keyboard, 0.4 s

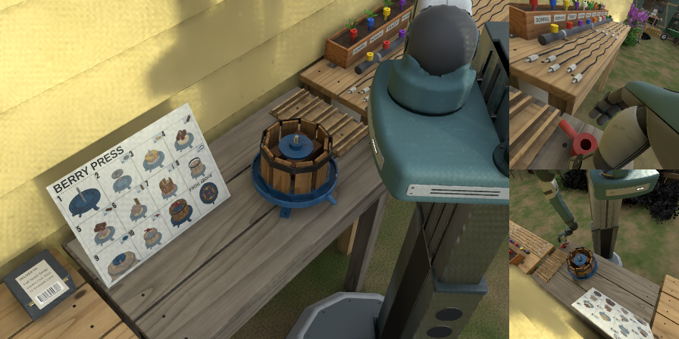R 381 1101 1179, -31 91 29, 69 0 72, 60, tips 15 10 125, 21 84 125, 4 84 126. Base. Camera 1153, 0 73 68, 100 1 0

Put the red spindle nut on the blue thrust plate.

> d1 f13 x9 thumb 0 4 0 index 0 -5 0 middle 1 -7 0
